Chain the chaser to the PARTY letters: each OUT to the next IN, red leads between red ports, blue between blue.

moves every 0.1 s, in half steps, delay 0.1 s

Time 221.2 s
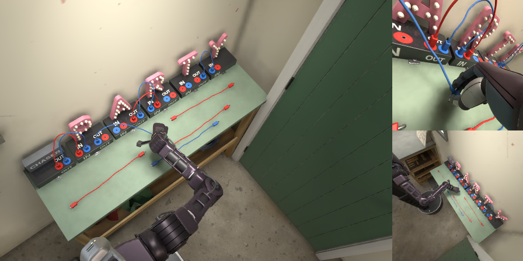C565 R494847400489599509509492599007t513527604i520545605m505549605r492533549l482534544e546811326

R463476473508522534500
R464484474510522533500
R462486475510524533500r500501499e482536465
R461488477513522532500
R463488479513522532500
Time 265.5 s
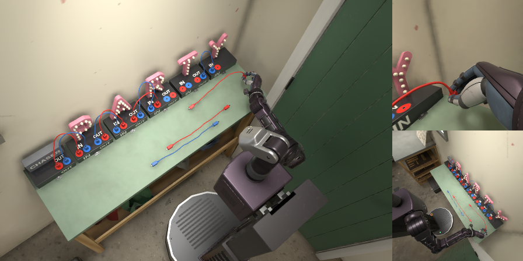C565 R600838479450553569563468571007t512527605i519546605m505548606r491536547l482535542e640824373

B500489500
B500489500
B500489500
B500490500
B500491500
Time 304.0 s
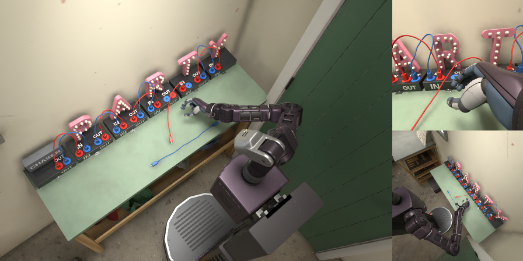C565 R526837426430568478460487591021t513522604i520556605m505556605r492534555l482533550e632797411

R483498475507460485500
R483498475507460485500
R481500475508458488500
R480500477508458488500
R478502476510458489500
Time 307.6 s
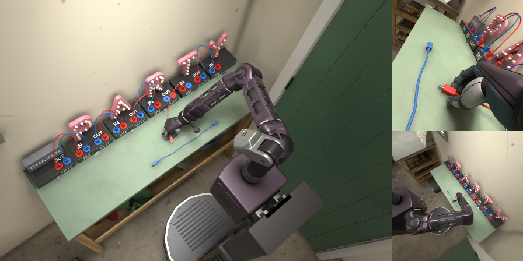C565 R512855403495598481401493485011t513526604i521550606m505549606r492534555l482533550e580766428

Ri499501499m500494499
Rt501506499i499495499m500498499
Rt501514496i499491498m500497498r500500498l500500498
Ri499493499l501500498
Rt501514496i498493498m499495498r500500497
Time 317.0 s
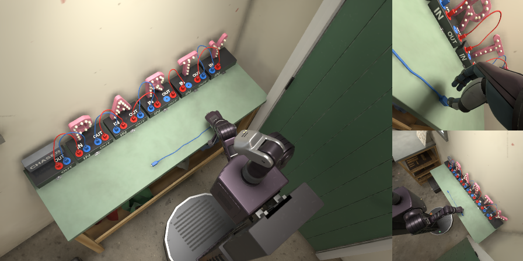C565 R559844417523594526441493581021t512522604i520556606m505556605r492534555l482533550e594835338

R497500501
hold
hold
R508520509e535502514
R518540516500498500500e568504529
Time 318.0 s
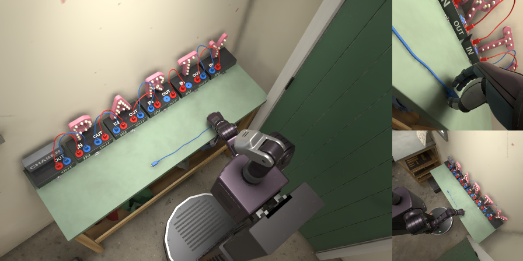C565 R562855421523594526440493580021t512522604i520556606m505556605r492534555l482533550e606835342

hold
hold
Rt500504500i500495500m500495500
hold
Rt500504500i500494500m500495500
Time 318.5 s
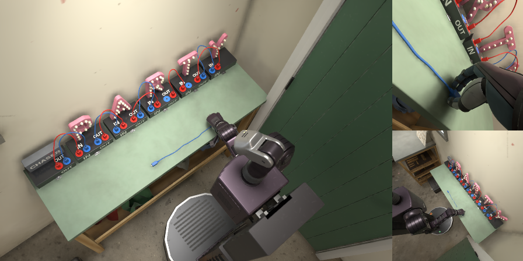C565 R562856421523594526440492580016t512525604i520555606m505553605r492534555l482533550e607835342

Rt500504500i500493499m500495500
Rt500504500i500492499m500495500
Rt500499500i500492499m500500499
Ri500494500
Ri500493499
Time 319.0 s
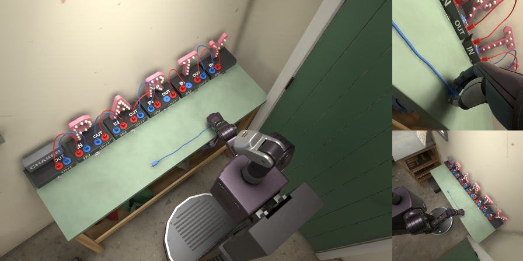C565 R562855421523594526440492580012t512525605i520548606m505551605r492534555l482533550e607835342

Rt500505499i499497498m500498499
Rt501512497i499494497m500494498r500500499l500500499
Rt502518494i498492496m500492497r500500497l501500498
Rt502519493i498490496m500491496
Rl501500498
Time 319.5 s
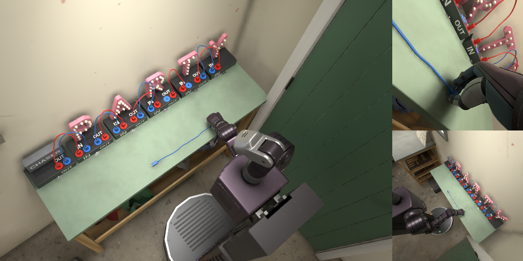C565 R562856421523594526440492580008t513528604i520547605m506550605r492534553l482533548e607835342

Rr500500498l501500498
Rr500500498
Rr500500498l500500498
hold
Rr500500498l500500498
R501500498
R497484501497504501500
R496466505498508508500r500501499l500501499
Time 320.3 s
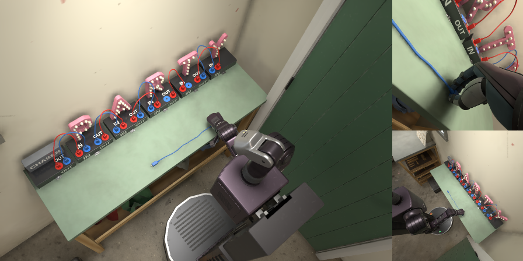C565 R562855421523594525441493580007t513528604i520546605m506550605r492534549l482533544e606835342

R494454513498516518500t501513496i498493498m499494498r500501499
R492456516497522528500e486502517
R491464520498526533500r499501499l500501499e496502520
R493472521500526534500e498502514
R493478521501524534500e504502508
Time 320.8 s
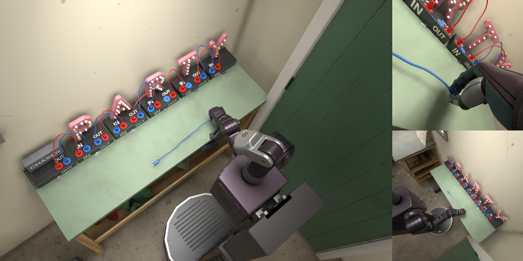C565 R560846425506598521459483589008t512528604i520546606m506550605r491535548l482535543e603836346

R491482520503524535500e518500510
R491484520506524533500e530498512
R491488520508524534500e530498510
R491488520508524534500e527498509
R489490522508524534500e524498510
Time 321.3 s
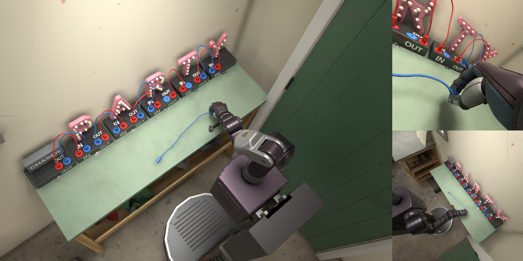C565 R558842430482595527484470594008t512528604i520546606m506550605r491535547l482535543e608836349

R486490523507524536500e520498511
R486490525509524537500e513498511
R485490527508524534500e506500513
R482490528508524534500e501500517
R480492529505524535500e494500519
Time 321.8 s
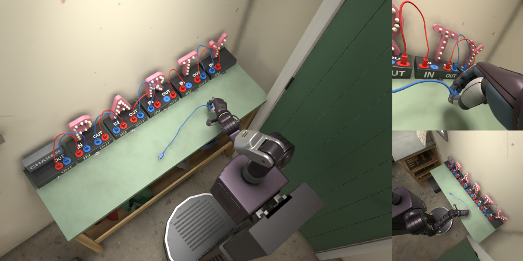C565 R554839437462584538513464592008t512528604i520546606m506550605r491535547l482535543e611835352

R479492531505524537500e489500520
R477492530503524537500e486502523
R477496530503524535500e484502524
R477496532503524535500e481502525
R475496532503524535500e479500527
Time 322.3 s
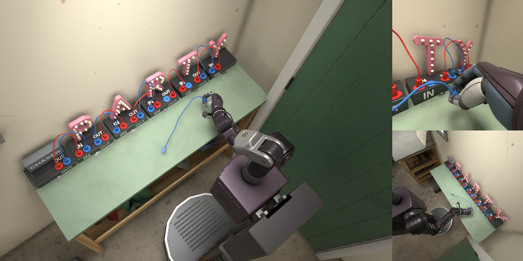C565 R548837445447569550542470586008t512528604i520546606m506550605r491535547l482535543e607836358

R472498533503524535500e476500528
R469500536505524535500e471498530
R468502540508524534500e466498533
R465502543510526533500e460496537
R460506550513526530500e453494546
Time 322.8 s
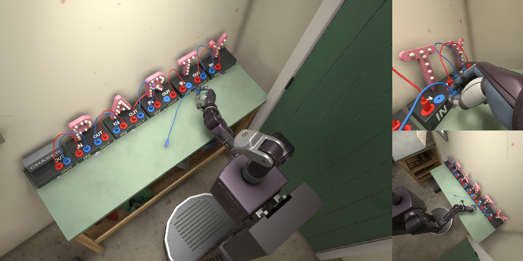C565 R541837455442550564565481573008t512528604i520546606m506550605r491535547l482535543e600835365

R457508553514524528500e450488555
R458510551512518521500e455486555
R465510541510514514500t502515495i499492497m499492497r500501499e461486542
R482506523t502514496m499493497
hold
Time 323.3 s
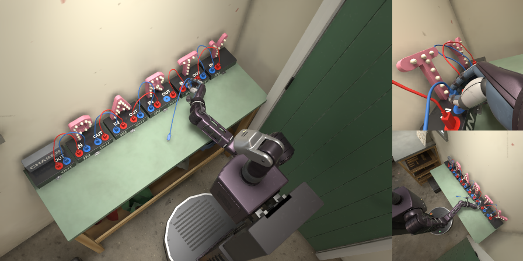C565 R533839467446534577578486561008t512528604i520546606m505550605r491536547l482535543e590833376

R498498499i498493497
hold
R499500497
hold
hold
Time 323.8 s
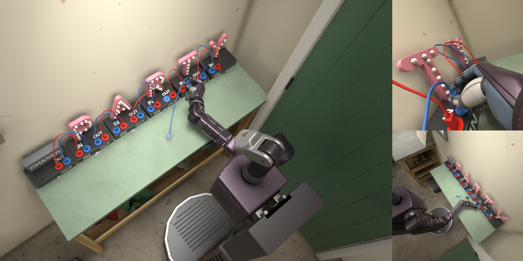C565 R532839467446534577578486561008t512527605i520546605m505549605r491536547l482535543e589832376

R499500496
R500500494
hold
hold
hold
R500500500494500504500
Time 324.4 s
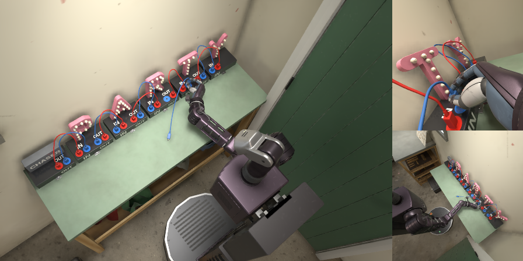C565 R533839466446534577578486561008t512527605i520546605m505549605r491536547l482535543e590833376

R501500503487500506500e505496510
R501500503483500507500
R501500503483500507500e511494518
R500504500
R500506500e511496516
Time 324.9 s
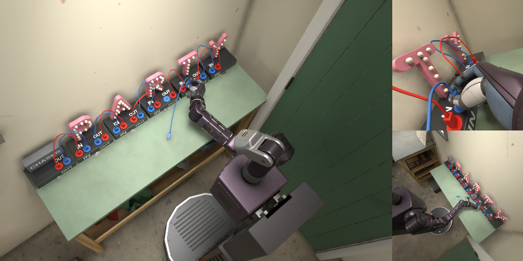C565 R533839467444539573578497562008t512527605i520546605m505549605r491536547l482535543e591832379

R499510497e508498509
R498512499500498500500
R498518499500492500500
R498524499498486499500t502516494i498491497m500492497
R498530499498482499500t502518493m500491496
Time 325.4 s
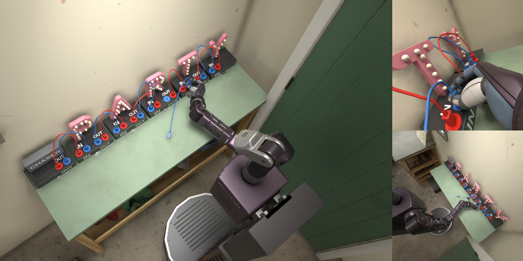C565 R533841467441539571576497564008t513528605i520547606m505549605r491536547l482535543e594831380

R496532499498482499500t501519493i498489496m500490496
R497530497
R495528496
hold
hold
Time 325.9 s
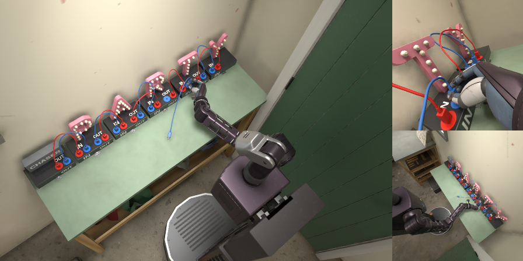C565 R533843467435538566570497571007t517531604i523549607m507551606r491536547l482535543e597831381

R492520498501494492500
R491516497506492487500
R491512495511490485500
R491510495511488487500
R493510496508484490500
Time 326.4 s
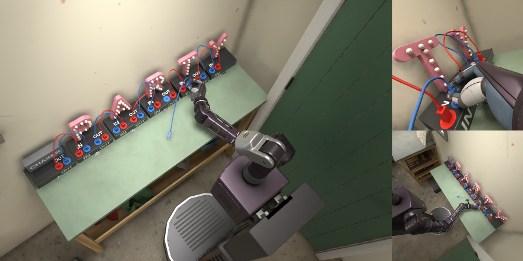C565 R533843467434538565566488574007t517531604i523549607m507551606r491536547l482535543e599831381

R496510499502482494500
hold
R496512499498494499500
hold
hold
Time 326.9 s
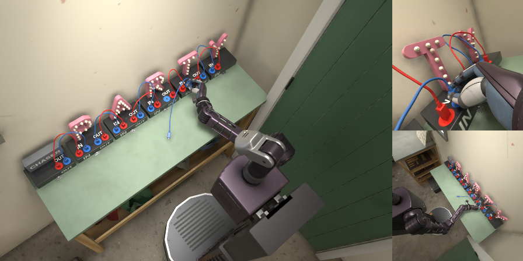C565 R532843467430538560559484579007t516530604i523549607m507551606r491536547l482535543e603830382

R497512497498504508500t500518493
R499514497498510514500t500519492m498488494e485506487
R497518497498516512500e473506485
R495522496498520506500i495487495e467506485
R491526495497520501500
